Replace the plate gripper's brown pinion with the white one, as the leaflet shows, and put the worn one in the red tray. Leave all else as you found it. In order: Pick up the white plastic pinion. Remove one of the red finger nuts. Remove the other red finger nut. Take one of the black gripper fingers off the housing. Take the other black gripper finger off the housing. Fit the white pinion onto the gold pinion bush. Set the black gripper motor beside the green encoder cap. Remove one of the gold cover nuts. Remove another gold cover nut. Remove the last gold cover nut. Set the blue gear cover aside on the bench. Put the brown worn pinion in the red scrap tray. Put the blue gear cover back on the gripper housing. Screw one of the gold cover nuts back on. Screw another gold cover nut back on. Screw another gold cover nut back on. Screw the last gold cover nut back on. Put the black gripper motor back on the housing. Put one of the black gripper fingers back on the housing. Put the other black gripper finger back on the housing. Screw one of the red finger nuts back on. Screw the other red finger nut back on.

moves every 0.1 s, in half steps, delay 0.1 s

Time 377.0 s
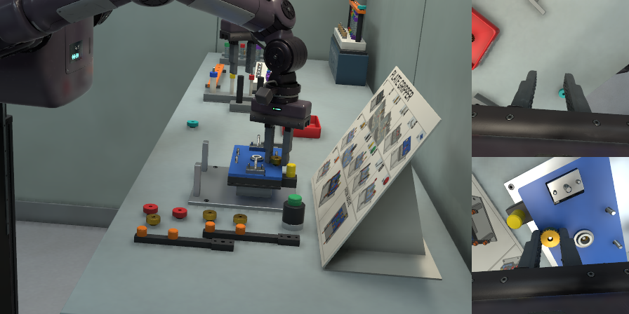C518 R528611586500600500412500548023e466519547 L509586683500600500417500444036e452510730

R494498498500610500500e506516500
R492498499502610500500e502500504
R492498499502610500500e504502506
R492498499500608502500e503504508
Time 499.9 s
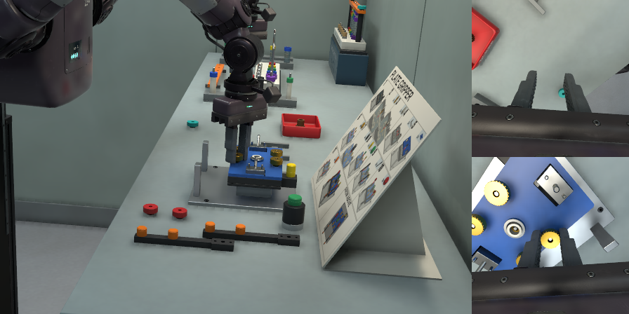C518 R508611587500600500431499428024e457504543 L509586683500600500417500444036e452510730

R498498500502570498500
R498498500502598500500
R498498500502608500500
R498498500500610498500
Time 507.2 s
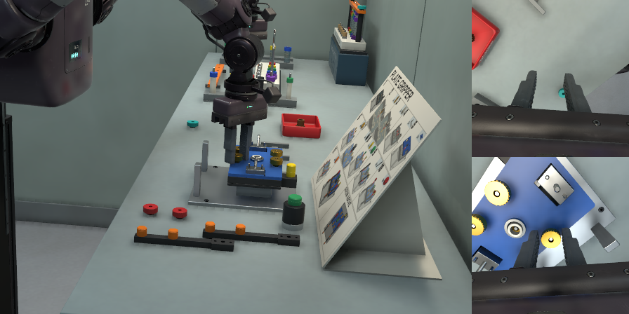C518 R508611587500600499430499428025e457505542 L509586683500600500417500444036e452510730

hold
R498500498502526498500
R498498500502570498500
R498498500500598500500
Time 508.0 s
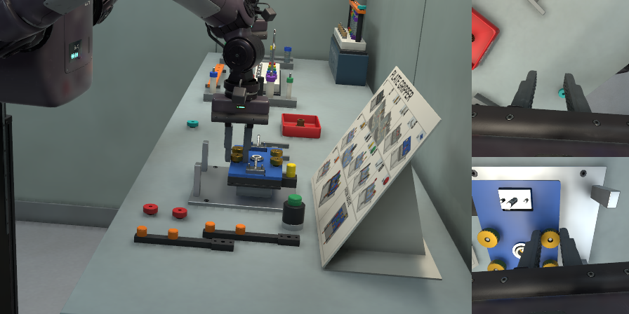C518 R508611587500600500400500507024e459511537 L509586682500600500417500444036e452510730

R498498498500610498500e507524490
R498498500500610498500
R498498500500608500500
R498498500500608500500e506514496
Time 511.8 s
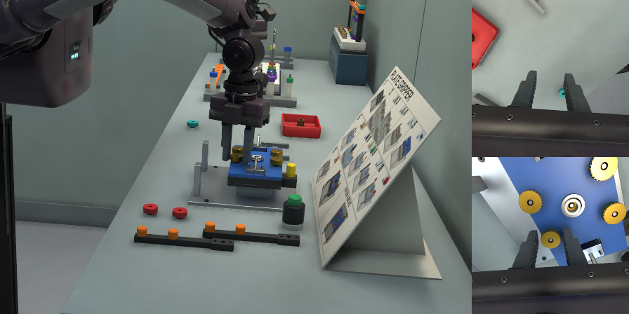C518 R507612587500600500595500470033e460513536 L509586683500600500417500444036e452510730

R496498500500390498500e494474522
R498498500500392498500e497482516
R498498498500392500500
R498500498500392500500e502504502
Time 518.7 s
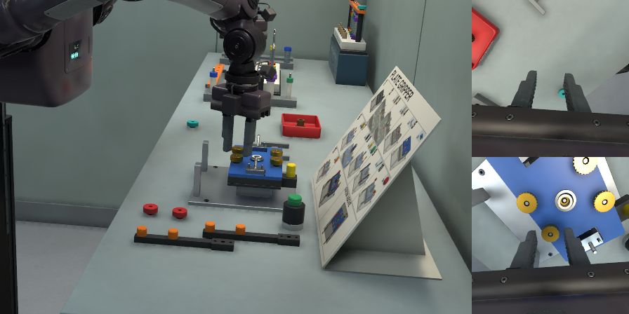C518 R508607587500600500584500446036e460516534 L509586683500600500417500444036e452510730

R528464454500508500500e486470505
R543480435500508500500e492486501
R552492422500508500500
R554498418500508500500
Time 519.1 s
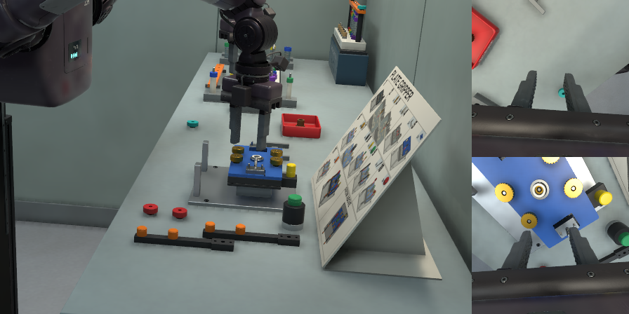C518 R514601578500600500582500442056e457511533 L509586683500600500417500444036e452510730

R552502418500508500500
R552502418500508498500
R550508420500508498500
R546516425500508500500
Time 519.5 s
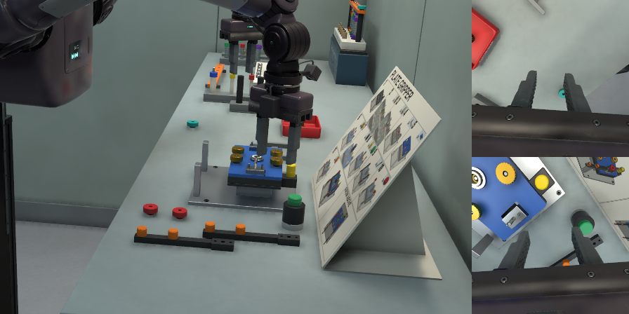C518 R527601560500600501578500437056e458513533 L509586682500600500417500444036e452510730

R530536450498508500500
R514550479498508498500
R502536494
hold
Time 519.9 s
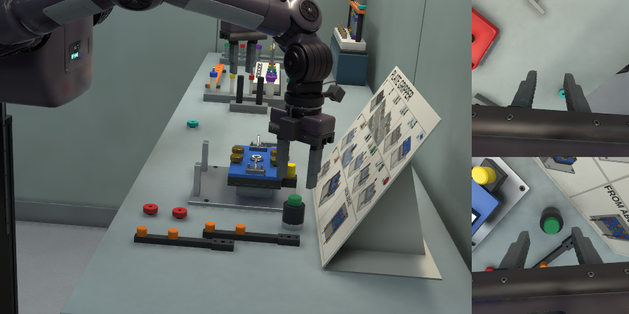C518 R534609549500600500574500433056e462520534 L509586682500600500417500444036e452510730

hold
hold
R496500500
hold
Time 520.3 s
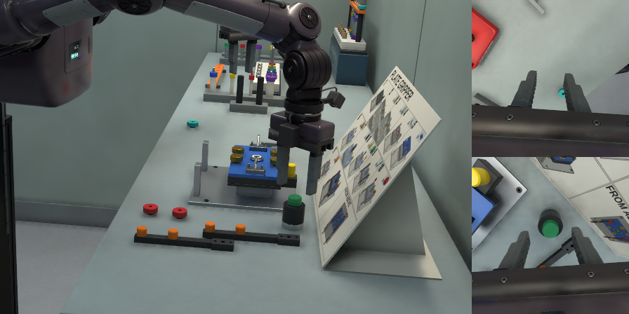C518 R535610549501600500573500432056e462521534 L509586683500600500417500444036e452510730

R496512500
R496532500
R496544498
R498544498500502500500e514536503
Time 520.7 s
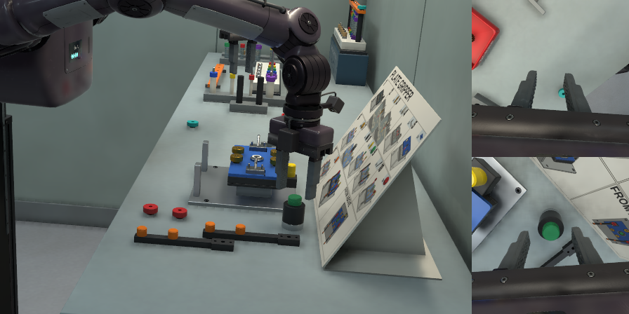C518 R534613549501600500574500432056e462522533 L509586683500600500417500444036e452510730

R498538498e514538503
R496530498
R496518500
R496506500
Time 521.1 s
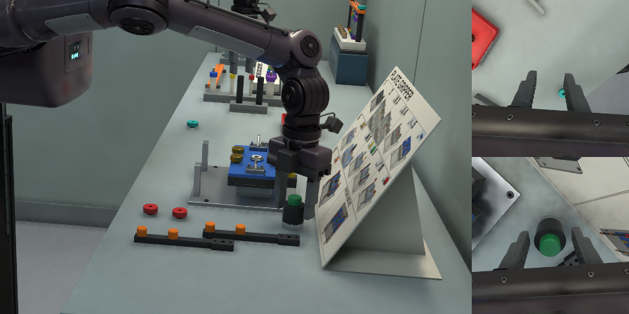C518 R535622549500600500573500432056e464529533 L509586682500600500417500444036e452510730

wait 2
R496498498500500500460
R496498498500500500460
R498498500500500500460
R498500500
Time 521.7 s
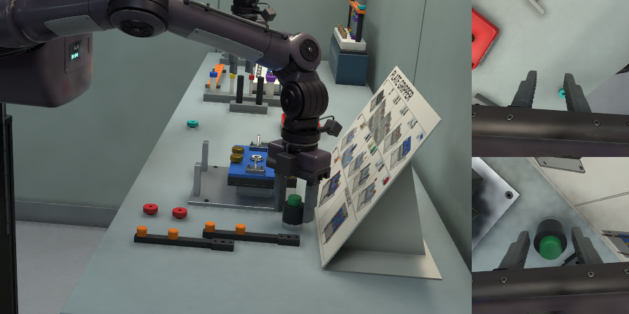C518 R534623549500600500573500432056e464529532 L509586682500600500417500444036e452510730

R496500500500500500460
R496500498500500500490
R496486498500500500490
R496464498500500500490
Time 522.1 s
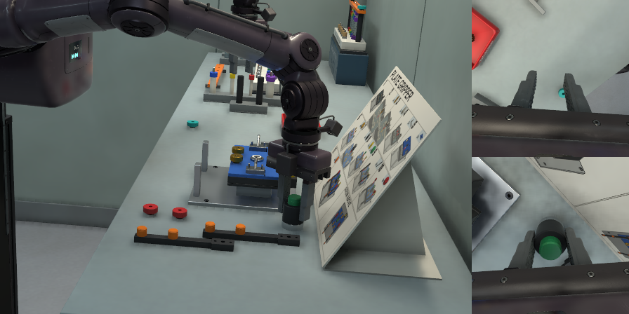C518 R535623549500600500573500432039e464529533 L509586683500600500417500444036e452510730

R498436500
R496416502
R491416513
R485428533
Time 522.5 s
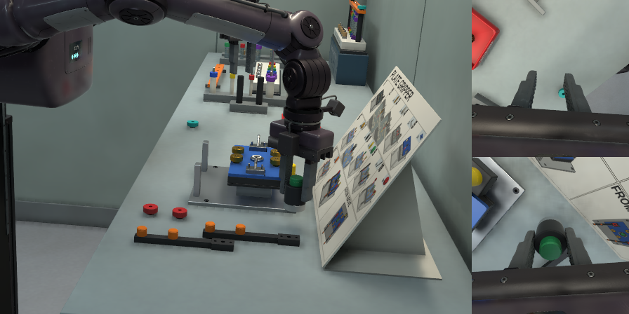C518 R534611549500600500573500432039e462523533 L509586682500600500417500444036e452510730

R478450554
R470472576e498472522
R465488586e500472528
R465494588e504484526
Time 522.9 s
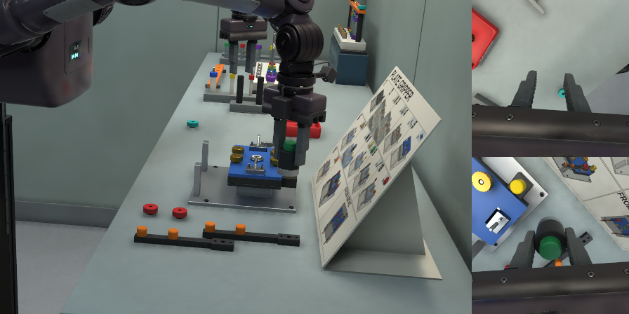C518 R530600560500600500573500432039e460516535 L509586682500600500417500444036e452510730

R465498588e510496525
R465500588e512498529
R468504580e509492535
R473506568502500500500e507492535
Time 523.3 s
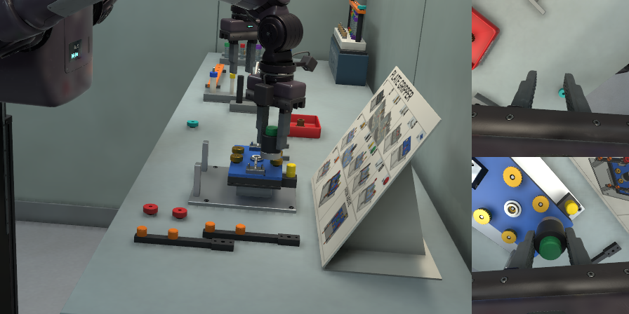C518 R523599580500600499573499432039e461513540 L509586683500600500417500444036e452510730

R478508551
R484514531
R491514515
R496506506
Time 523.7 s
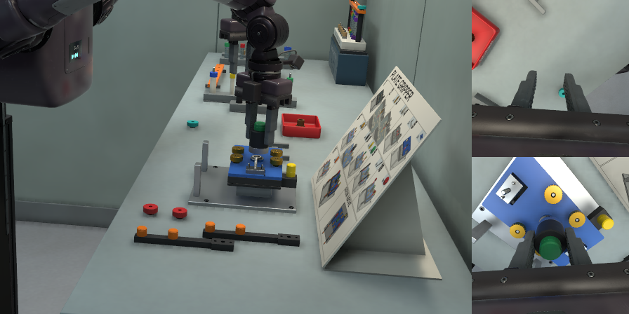C518 R518602592500600500573500431039e462513545 L509586683500600500417500444036e452510730

hold
hold
R496498498
R496500498
R498504498
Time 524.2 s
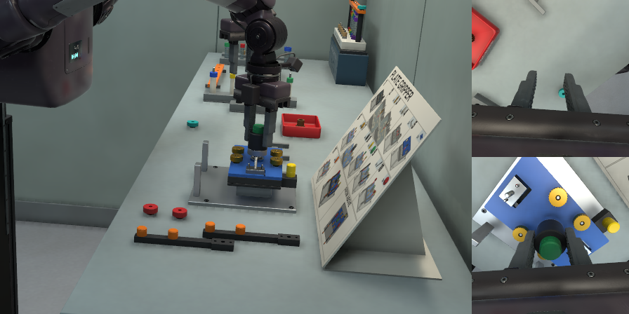C518 R518603593500600500573500432039e463513545 L509586683500600500417500444036e452510730

R498508498
R498508498
R496508498
R496508498
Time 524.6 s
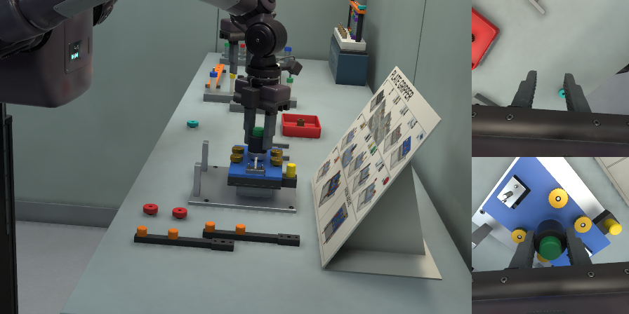C518 R518605593500600500573500432039e463514545 L509586683500600500417500444036e452510730

R496508498
R496508500
R496508500
hold
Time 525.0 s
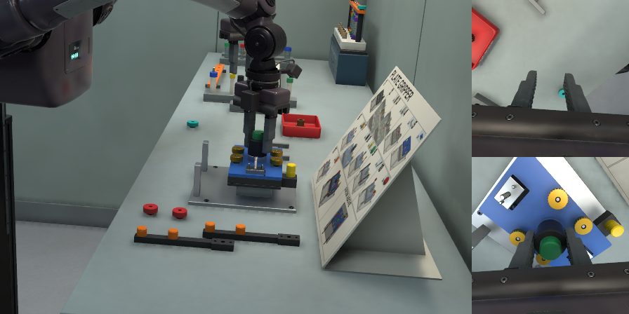C518 R518606593500600500573500431039e464515545 L509586683500600500417500444036e452510730

R496506500
hold
hold
R498498498
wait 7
R498498498500500500517
hold
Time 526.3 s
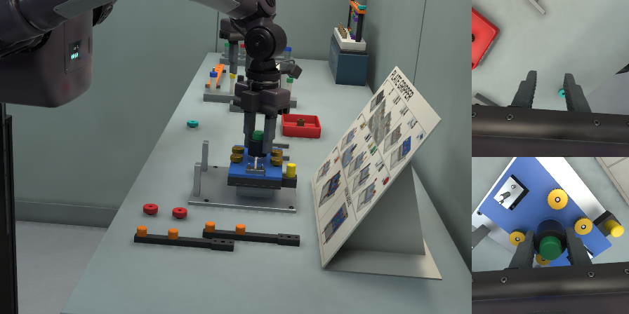C518 R518606593500600500573500432039e464515545 L509586683500600500417500444036e452510730

hold
hold
hold
hold
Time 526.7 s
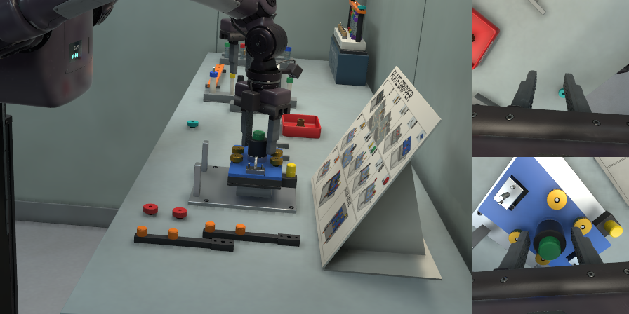C518 R518606593500600500573500431056e464515545 L509586683500600500417500444036e452510730

R494496500
R494482500
R496466500
R498454500
R498450500
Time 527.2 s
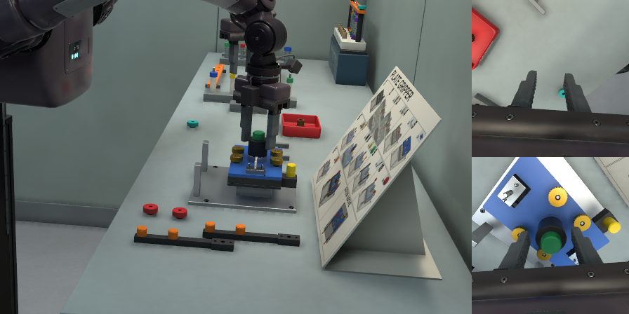C518 R518603593500600500573500432056e463513545 L509586683500600500417500444036e452510730

R496470500
R496490498
hold
hold
